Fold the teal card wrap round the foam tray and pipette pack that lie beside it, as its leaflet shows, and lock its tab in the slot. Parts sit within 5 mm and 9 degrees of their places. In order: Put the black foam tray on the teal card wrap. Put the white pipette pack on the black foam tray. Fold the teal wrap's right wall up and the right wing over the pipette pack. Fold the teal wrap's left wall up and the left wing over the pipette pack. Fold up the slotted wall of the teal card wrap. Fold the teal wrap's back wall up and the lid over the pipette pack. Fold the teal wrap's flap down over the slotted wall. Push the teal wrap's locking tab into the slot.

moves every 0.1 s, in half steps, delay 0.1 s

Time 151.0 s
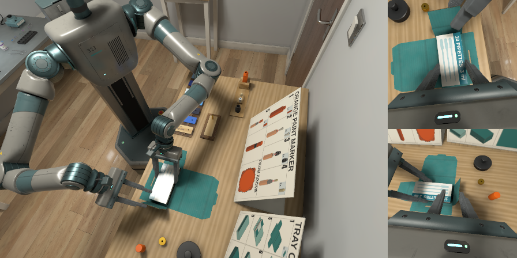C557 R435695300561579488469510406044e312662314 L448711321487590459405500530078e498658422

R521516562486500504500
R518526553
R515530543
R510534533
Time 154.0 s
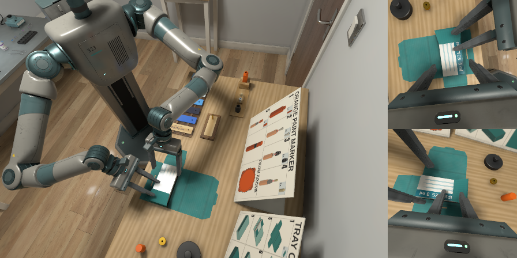C557 R439705309559578480469499405043e316670316 L450700328490594468405500530105e501649421

L543526635541500486500
L535544613542500487500
L527554583540500488500
L515564549530500491500
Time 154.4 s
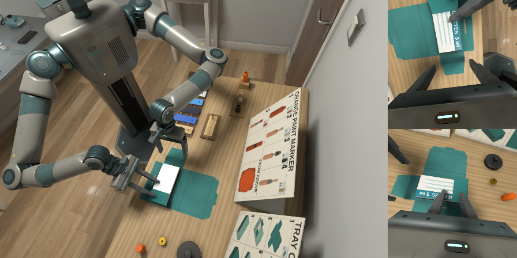C557 R439705309559578480469499405044e316670316 L457703348497599488405501530108e506646426

L506566525
L502558511
L502542505
L502524501
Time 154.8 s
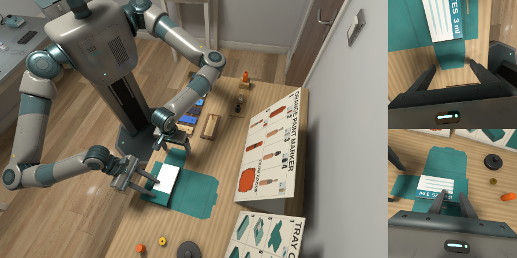C557 R439705309559578480469499405043e316670316 L458713354501600501405500530108e504649424

hold
hold
R499516502504500501500 L500504500500500500494
hold
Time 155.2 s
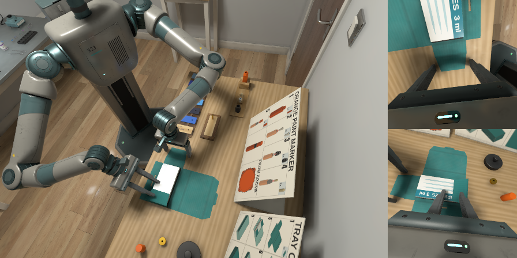C557 R439705309559578480469499405044e316670316 L458715354501600502405500530108e503651425

hold
hold
hold
hold
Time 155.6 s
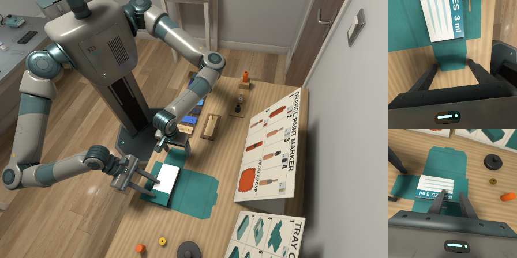C557 R439705309559578479469499405044e316670316 L459715354501600502405500530102e503651425

L499504502500500500480
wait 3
L499502502
L500492500
L498480499
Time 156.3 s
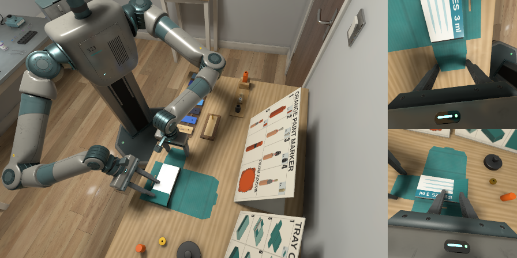C557 R439705309559578479469498405044e316670317 L459715354501600502405500530087e503651425

L496466492
L494454487
L491450476
L489448469
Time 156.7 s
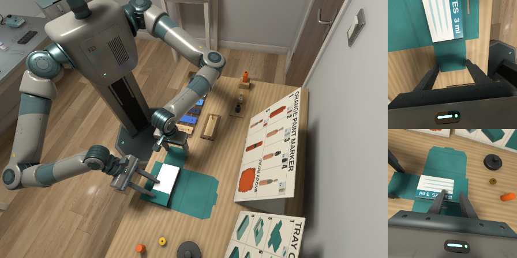C557 R439705309559578479469498405044e316670317 L458710353501600503405500530087e503647423

R501516503 L489460471
L491476476
hold
hold
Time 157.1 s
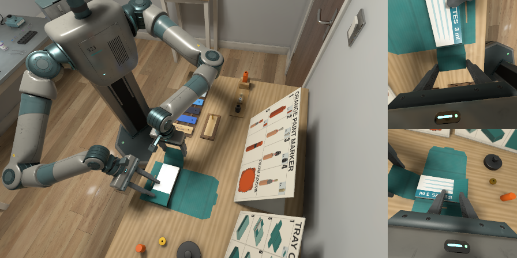C557 R439705309559578479469498405044e316670317 L457704350501600503405500530086e501644420

hold
hold
L496496492
L496492488
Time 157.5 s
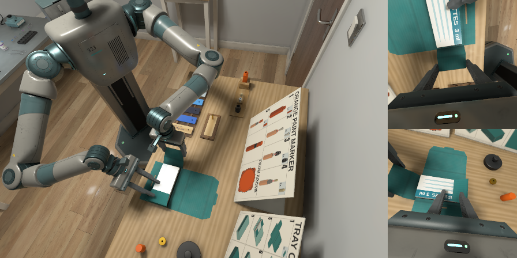C557 R439705309559578479469498405044e316670316 L457704349501600502405500530086e501644419

L494488485
L496488488498500499516
L498482495
L504476506497500501493
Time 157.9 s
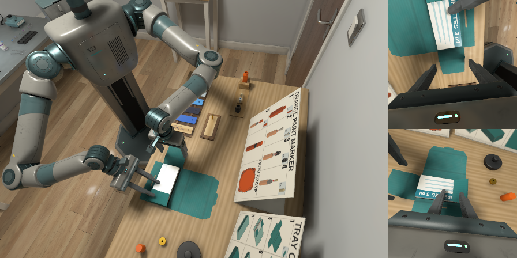C557 R439705309559578479469498405043e316670316 L456702347501600502405501530102e500642418

L527486526492500504500
L549504548485500506460
L559528575477500507460
L550544589471500509460
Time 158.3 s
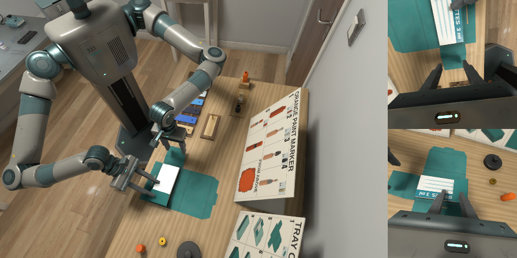C557 R439705309559578479469499405044e316670316 L460701351500600497405501530056e504642422

L528564567469500511460
L511576531469500511462
L497558497478502509500
L492524480
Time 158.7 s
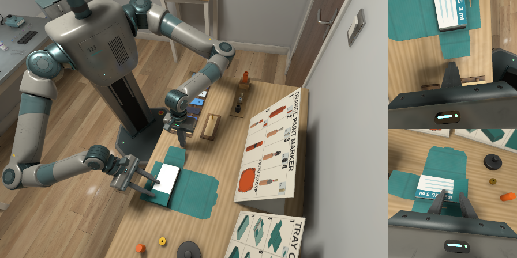C557 R439705309559578479469498405044e316670316 L465711361494598480405501530000e516652442

L489476469495500502500
L488444462
L485428451498500499500
L481430443498500499500
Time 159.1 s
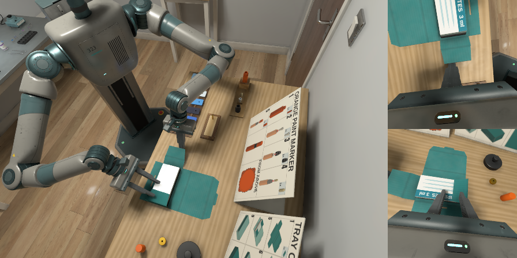C557 R439705309559578479469498405044e316670316 L464708356493597477405500530000e515653443

L478442433496500501500
L476456428
L477472426496500501500
L477486426
